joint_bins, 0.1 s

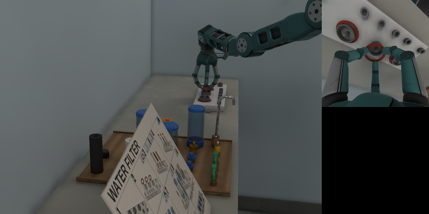R joints 34 59 39 -27 -68 -135, 572 -393 80, 0 0 -100, -25 97 0, 41, tips 0 -28 152, 25 14 152, -25 14 152. Torso joints 639. Base. Camera 15 1317 554, 39 -86 -31, -91 -42 1

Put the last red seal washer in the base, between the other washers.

128 127 128 128 129 129 45 128 128 128 128 128 128 128 128 128 128 128 128 128
